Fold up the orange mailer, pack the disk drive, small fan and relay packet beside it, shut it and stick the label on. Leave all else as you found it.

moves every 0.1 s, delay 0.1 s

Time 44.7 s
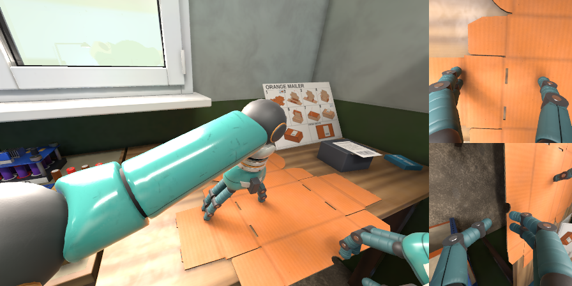C524 R561575299482581556475441577030t500476645i512523647m488523647e608533200 L514574333490596525595502531126t500576645i512426647m488425646e458530277 E509524

Lm500506502
R500500500
R500500502
R498501513500499500500 L499508500499500501500
R497501523500498500500 L499510500499500502500
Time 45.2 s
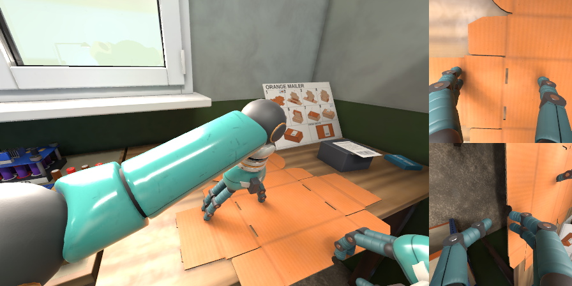C524 R560576300483581556476441577030t500476645i512523647m488523647e607533200 L514574333491596525595502531126t500576646i512426647m488425646e458530277 E509524

R495499525 L500510500499500502500t500498500
R495496521
R497489515498500499500 L499510500
R498480511496500499500 Lm500507503
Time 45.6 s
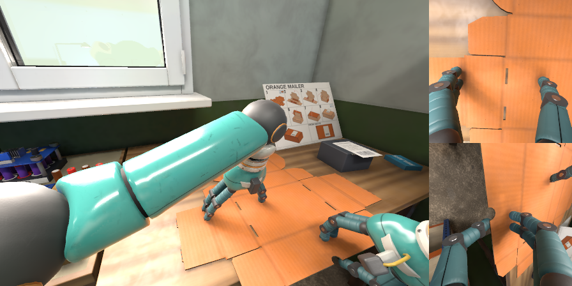C523 R558575309482581556474441577030t500476645i512523647m488523647e605534210 L514574333490596525595502531126t500576645i512426647m488425646e459530277 E509524

R497473516492500497500
R494471523488500496500 Lt500497501
R491473529486500496500t500506499 L499510499
R488479533486500495500t500507499
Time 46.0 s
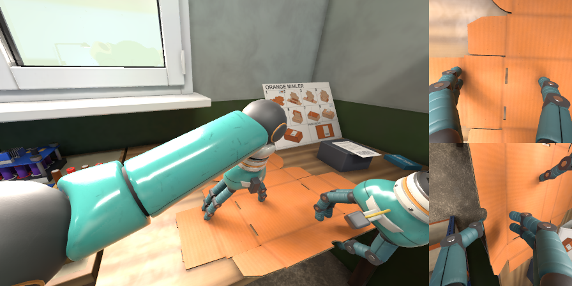C523 R557566314485588546472452583035t500471646i512523647m488523647e605531225 L514574333490596525595502532126t500576645i512426647m488425646e459529277 E509524

R488489536486501495500t500508499 Lm500508503
R487498538486501496500t500510499 Lt500496502
R488508536487500496500t500510498 Lt500495502
R490514531488500496500t500509498
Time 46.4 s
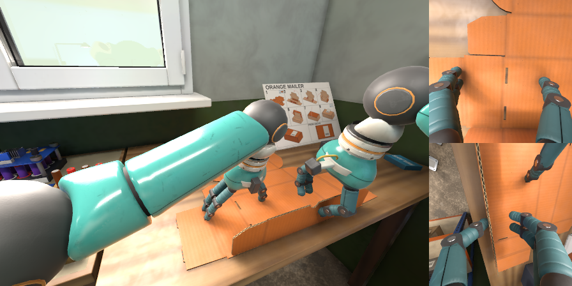C523 R553562328492596526470473591033t500473646i512523647m488523647e596524250 L514574333489596525595502532126t500577644i512426647m488425646e459529277 E509524

R494510519493500498500t500509498 Lt500495503
R498504508 Lt500494503m500508503
R499502504501500500500t500509498
hold
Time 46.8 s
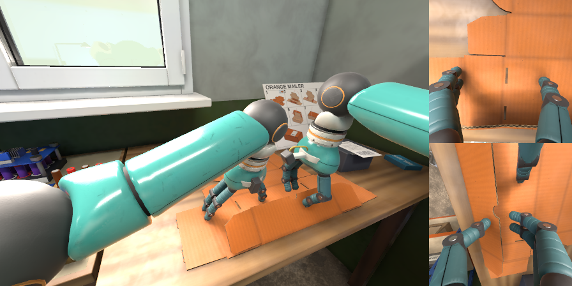C523 R550565335495599514469485594032t500474646i512523647m488523647e588520261 L514574333490596525595502532126t500577645i512426647m488425646e459529277 E509524

Rt500509497 L499510498498502502500t500494503
Rt500510497 Lt500493503m500509503
hold
R500500502
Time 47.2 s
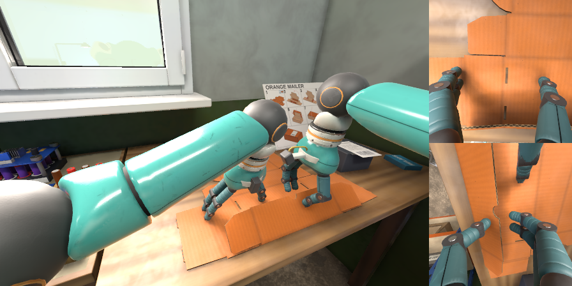C523 R550565335496599514469485594032t500474646i512523647m488523647e588520261 L514574333490596525595502532126t500576645i512426647m488426647e459529278 E509524

R502496495505500502500t500511497
R505491487508500503500t500504499i500495500m500495500 Lt500492502
R508491480510500503500t500498501i500494500m500494500
R509493477510500503500t500495501m500494500
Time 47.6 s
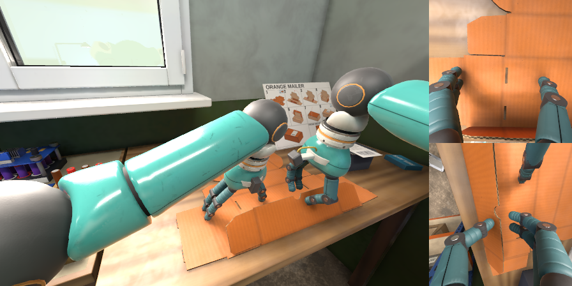C524 R551562331493597522469477592024t500480644i512521647m488522647e592522257 L514574333490596524595502532126t500576645i512426647m488425646e459529277 E509524

R509500477504500502500i500494500m500494500 Lm500510503
R508506479497500500500i500494500m500494500 L498510498
R506511481492500498500i500494500m500494500 Lt500491503
R506512483490500497500i500494499m500494499 L498507498t500489502i500504500m500510502
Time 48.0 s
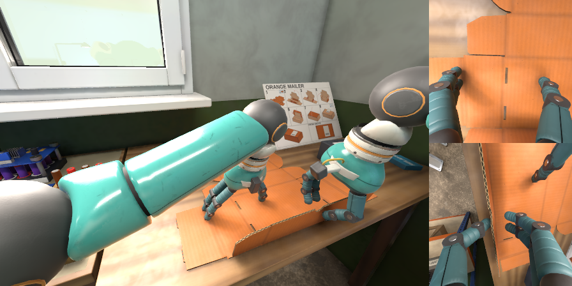C524 R555563321492597525470474592021t500476645i512514647m488515647e599526246 L514574333490596524595502532126t500576644i512426647m488425646e459529277 E509524

R504508490493500497500i500494499m500494499 L498495498t500485501i500512500m500515501
Ri500495500m500494500 L497481499i500512500
Ri500495500m500495500 L494472504500500498500t500489500i500511499m500510499
Ri500496500m500495500 L490472508500499493500t500494500i500511500m500510500
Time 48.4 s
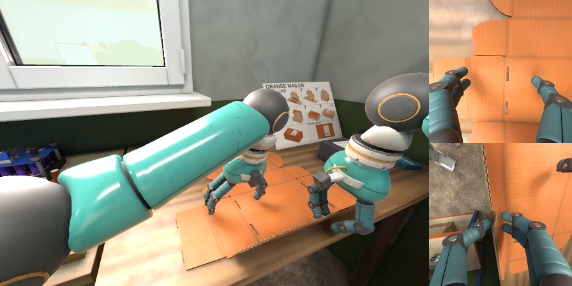C524 R556565317495598517469482593015t500476645i512508647m488508647e599525246 L513568333489597524595503531107t500563646i512438647m488439647e459529278 E509524

Rt500506499i500496498m500496498 L483480511500497488500t500495500i500511500m500511500
R500502500t500514496i500491496m500491496 L479486514500496484500t500495500i500512500m500512500e472508498
Rt500522491i500486492m500486492 L476490515500496482500t500494500i500512500m500511500
Rt500520491i500486492m500485492 L476491516501495482500t500493500i500512500m500511500
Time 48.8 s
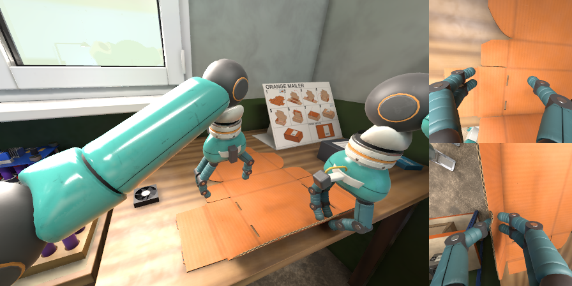C524 R556565318495598517469482593001t500484643i512502645m488502645e599525246 L506560338508597524592484535088t500556646i512451647m488452647e451530279 E509524

Rt500517493i500487494m500486493 L477491516501495482500t500492500i500505500m500505500
R500499500 L477491517501496482500t500491500i500505500m500505500
R499487503498500500500 L478493518500495482500t500491500i500504500m500504500
R498472506497500499500i500486493m500486493e499485520 L480497519501495482500t500491500
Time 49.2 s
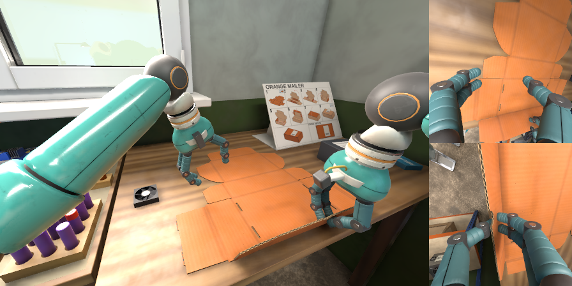C524 R556564318495598517469483593000t500486643i512501644m488501645e599525246 L496555346532591526582459541070t500547646i512459647m488460647e441534275 E509524

R496462509496500498500t500517493e505471529 L483503527504497482500i500507499m500507499
R496458510495500498500e509460533 L486509534506499483500t500498500i500501500m500501500
R497460510495500499500e508457531 L491513537508500485500t500495499i500504499m500504499
R498466508495500499500e506462524 L495515535508500488500t500499499i500498500m500498500
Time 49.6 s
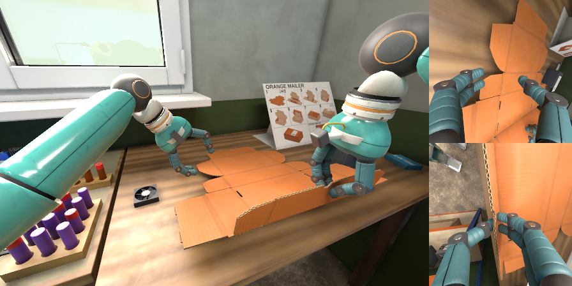C524 R554547321497599511468489594000t500486643i512501645m488501645e601514257 L491556359554578532566437541059t500540646i512464646m488464647e435536273 E509524

R499480505t500516492i500485492m500485492e502477514 L497511522505499493500t500499500
hold
hold
hold
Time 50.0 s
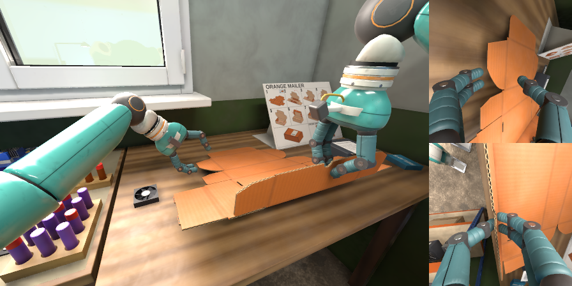C524 R554540323498600507468493595000t500486643i512501645m488501645e602503263 L490559367560571537560429537058t500539645i512463646m488463646e435535274 E509524

hold
hold
R499501500 L501501500
hold
L501501500
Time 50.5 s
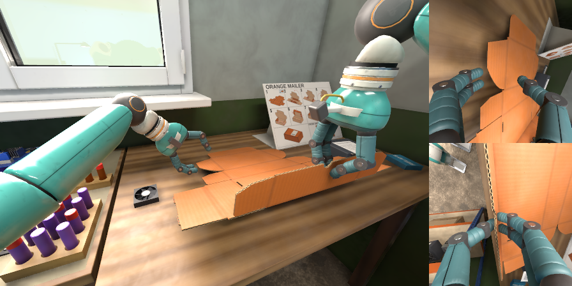C524 R554541323498600507468492594000t500486643i512501645m488501645e602504263 L490560367560571537560429537059t500539646i512463646m488463646e435535274 E509524

hold
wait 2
L502513498
L505524498500499500500
L513521501500499499500
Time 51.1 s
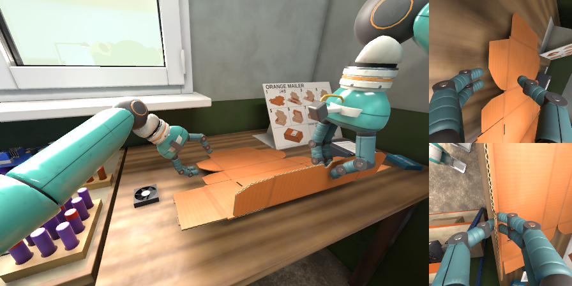C524 R554541323498600507468492595000t500486643i512501645m488501645e602504263 L491563366560571537560429537059t500539646i512463646m488463646e436535274 E509524

R500502499 L520510506
R501513496e508498495 L527504509501500498500
R503527491501500500500e512502489 L528501510502500498500
R505536487501500501500e511511482 L518500506
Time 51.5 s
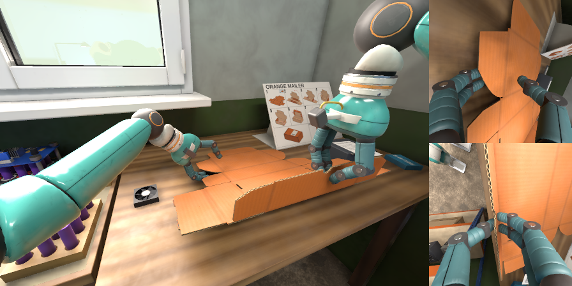C524 R554545322498600508468492595000t500486643i512501645m488501645e603503263 L500568369562569538558427537059t500539646i512463646m488463646e441535275 E509524

R504540485501499501500e508517479 L506499502
R503538487502499500500
R503533490t500512495i500488494m500489494
R502519495t500504498i500496498m500496498
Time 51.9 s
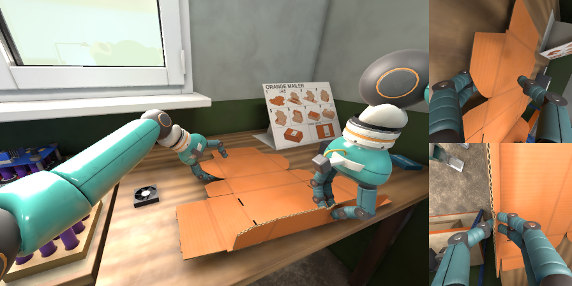C524 R556561316497599510468489594000t500486643i512501645m488500645e607509255 L503568370562568539558427536059t500539646i512462646m488463646e444533276 E509524

Rt500499500i500501500m500501500
R500501500t500499500i500502500m500503500
Rt500498500i500504500m500504500
Rt500497500i500504500m500505500
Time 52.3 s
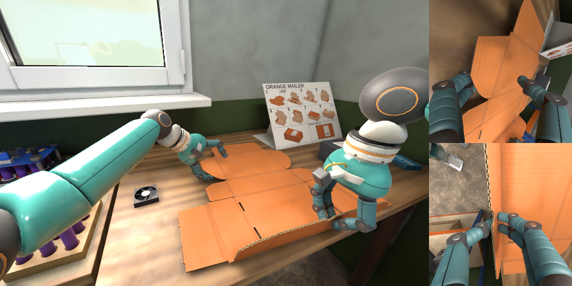C524 R556564316497599510468489594002t500483644i512502645m488502645e607512253 L503567370562568539558427536059t500539646i512462646m488462646e444533276 E509524

Rt500486501i500521501m500519501
Rm500520501
Rt500491501
Rt500499501
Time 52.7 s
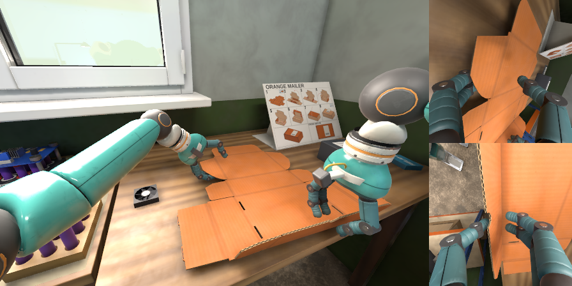C524 R556564316497599510468489594030t500472645i512519646m488519646e607512253 L503567370562568539558427536059t500539646i512462646m488462646e444533276 E509524

Rt500503500
R499501501499500500500t500504500
R499503503498500500500i500501500
R499504504497500499500
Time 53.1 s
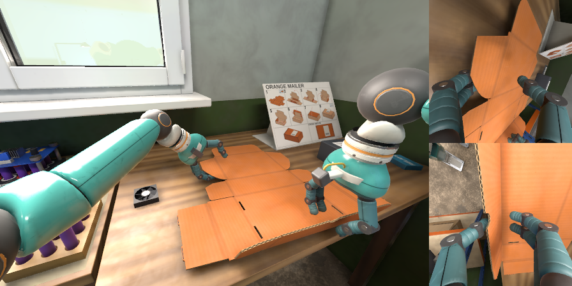C524 R556565316497600509467490594033t500473645i512524646m488524646e607512253 L503567370562568539558427536059t500539646i512462646m488462646e444533276 E509524

R499504503497500499500
R499504503498500499500
R499505503498500499500
R499504503497500499500
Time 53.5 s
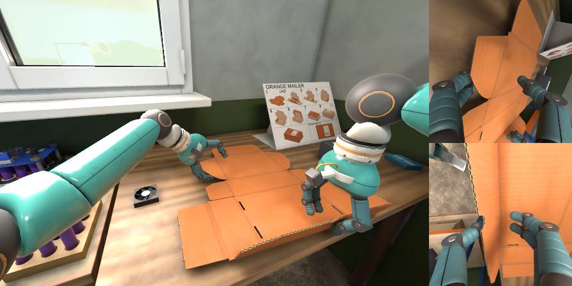C524 R555567317499600505467494594033t500474645i512524646m488524646e604512255 L503567370562568539558427536059t500539646i512462646m488462646e444533276 E509524

R499504503497500499500
R499505504498500499500 Lm500501501
R499507503498500499500
R499510502
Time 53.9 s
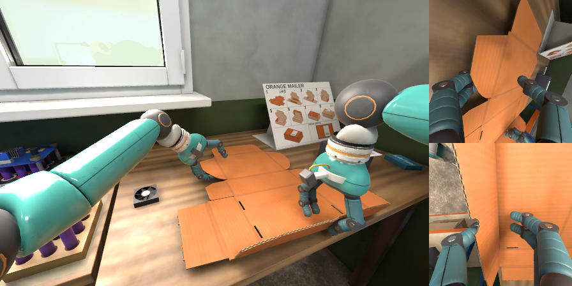C524 R555569319500600501467499594033t500474645i512524646m488524646e602512258 L503567370562568539558427536059t500539646i512462646m488462647e444533276 E509524

R499513502 Lm500501500
R499515501
R500514501
R501511500m500502501 Lm500501499
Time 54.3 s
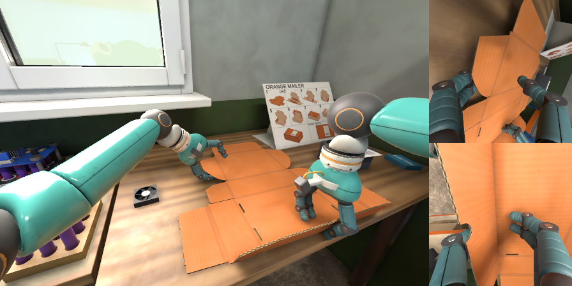C524 R554573320500600501467499595031t500474645i512522645m488522645e600513259 L503568370562568539558427536059t500539646i512462646m488462647e444533276 E509524

R501510498i500503502
Ri500504503m500505503
Ri500505503m500506503
Ri500506503
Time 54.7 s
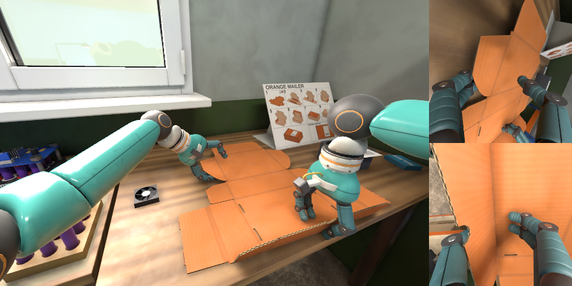C524 R554573320500600502467498594030t500474645i512521645m488521645e600514258 L503568370562568539558427536059t500539646i512462646m488462647e444534276 E509524

Ri500507504m500508504
Ri500508504 L500498502
Rm500509504 L500497503
Ri500509504m500510504 Lm500502499
Rt500500501i500510504m500511504
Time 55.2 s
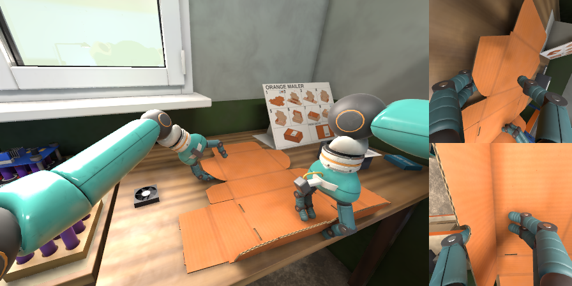C523 R554573320500600503467497594030t500474645i512521645m488521646e600514258 L503567370562568539558427536060t500539646i512462646m488461647e444533276 E509524

hold
Ri500511504m500512503 Lm500503500
Rt500500499i500512504 L503498499501501498500
Rt500500499m500513503 L511494495505503492500
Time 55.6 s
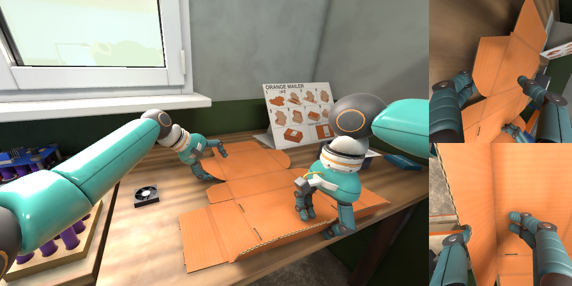C523 R554573320500600503467497594030t500474646i512522646m488521646e600514258 L503567370562568539558427536060t500539646i512462646m488461646e444533277 E509524

Ri500513504m500514504 L518490490509505489500m500504500
Rm500514503 L519488487512507490500
Ri500514504m500515503 L518488487514508493500m500506500
Rm500515503 L516491487514510496500
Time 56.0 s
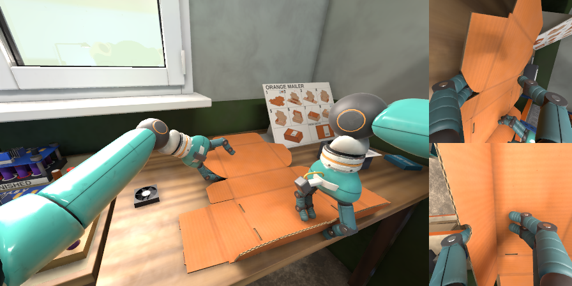C523 R555573320500600503467497594031t500474645i512522646m488522646e600514258 L510563366574553542549415520061t500539646i512462646m488459647e444537271 E509524

Ri500515503m500516503 L514492487514511499500m500508499
L511493486514511501500m500509499
Ri500516503m500516503 L510494486514511502500m500510499
Ri500516504m500516503 L508495486513512503500i500501501m500510499
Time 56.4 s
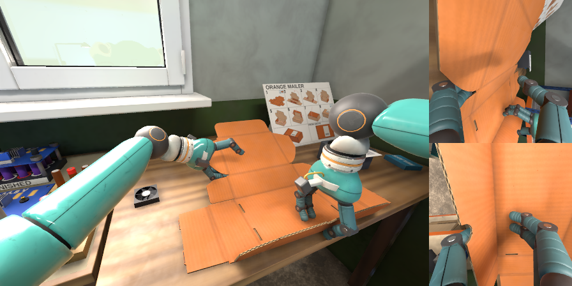C523 R555573320500600502467498594032t500474645i512523646m488523646e600514258 L515559360581543541550413493061t500539646i512462646m488459647e443540266 E509524

L506495486513512505500m500510499
Rm500516503 L506494484513512505500m500511499
Ri500516504 L506493482512511505500e488503496
L507491478512511505500m500510499
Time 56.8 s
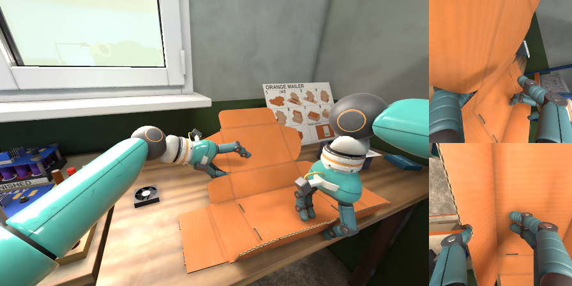C523 R555573320500600502467498594032t500474645i512523646m488524646e600514258 L517556353584540536552421467060t500539646i512462647m488462647e440542264 E509524

Ri500517504m500516503 L507492477513512506500i500500499
Rm500516503 L506495478513512506500
Rm500516503 L505497480513511505500
L504500481514510505500
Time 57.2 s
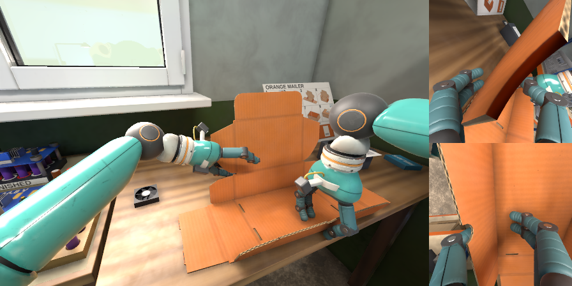C523 R555573320500600502467498594033t500474645i512523646m488525646e600514258 L519552344586540530550434443058t500539646i512463646m488463647e435543262 E509524

Ri500518503 L504502482514509506500
Ri500518503 L504504482514509506500
L504506481515508505500
Ri500518504 L504509480515508505500m500507499
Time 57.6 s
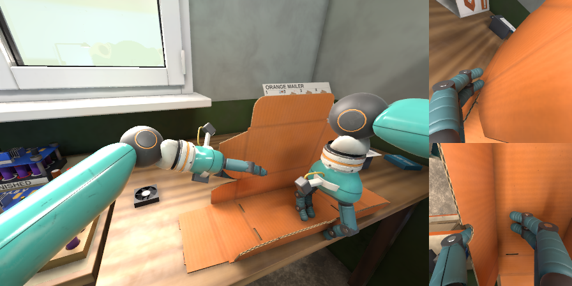C523 R555573320500600502467498594033t500474645i512524646m488525646e600514258 L521553336587540528546453424058t500539646i512463646m488464647e431544258 E509524

L505512480514508506500
Ri500518504 L505514480512507506500m500506499
Ri500519504m500514504 L505518479509505505500
L505522480504503505500m500507499
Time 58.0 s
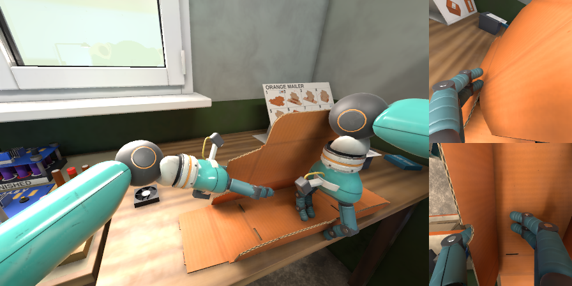C523 R555573320500600502467498594033t500474645i512524646m488525646e600514258 L523556328587540528540474412059t500539646i512463646m488462647e428546253 E509524

L505522483500502504500
L503517490498501503500
hold
Rm500513503 Lm500510499
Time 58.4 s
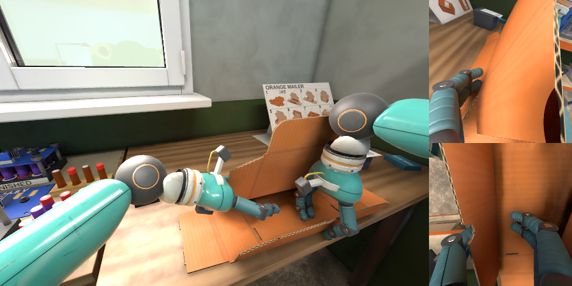C523 R555573320500600503467497594034t500474645i512525647m488526647e600514258 L524560323586542529539480410060t500539646i512463646m488460646e428547249 E509524

Lm500511499
hold
L498509501m500512499
L494503510497501501500m500513499
Rm500512503 L489499519499501503500
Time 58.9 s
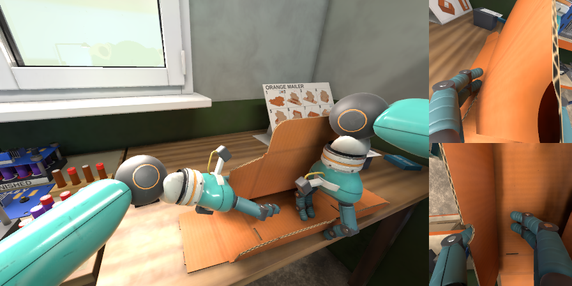C523 R555573320500600503467497594034t500474645i512525647m488526647e600514258 L524560323586542528539481410060t500539646i512463646m488461646e428547249 E509524

L484499524501502505500
Rm500512502 L480502524502503507500
L477507522503504510500m500501500
R501508500497500500500 L476510518503505513500m500499500
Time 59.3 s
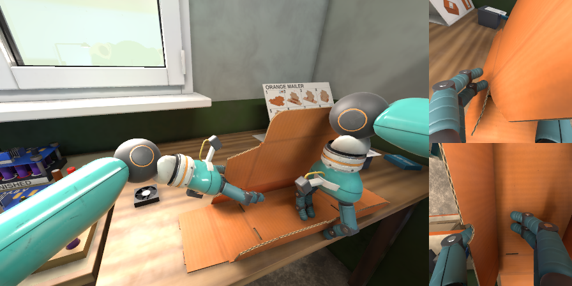C523 R555573320500600503467497594034t500474645i512525647m488525647e600514258 L518559332584547527537486408055t500539646i512463646m488471646e424544257 E509524

R502498498498500501500i500517502 L476513513502505515500m500497500
R503490496499500504500t500504500i500499501m500498501 L477515508501504516500m500496500
R505487495500500510500i500490498m500492498 L478515504500503516500m500495500
R508489494501500515500t500504501i500490498m500490498 L482513501498503516500m500495501
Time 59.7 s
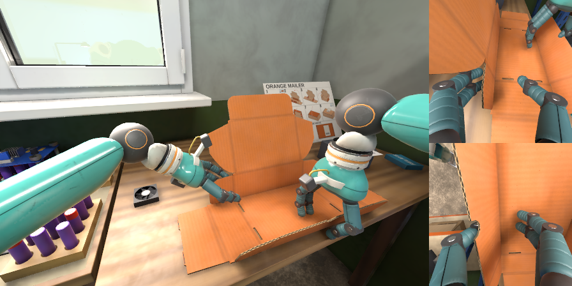C524 R555570319497600502467497594043t500475645i512536649m488534649e602513256 L507564337574563523532497405056t500539646i512463646m488468646e418539264 E509524

R509493494501500517500t500504500i500490498m500491498 L487512498496502516500m500496501
R510493495501500517500t500505500i500492499 L493509497496500514500
R509493495501500517500t500506500m500494500 L497506498
R507494495502500514500t500505500i500494500m500495500 L499503499499500502500m500499500
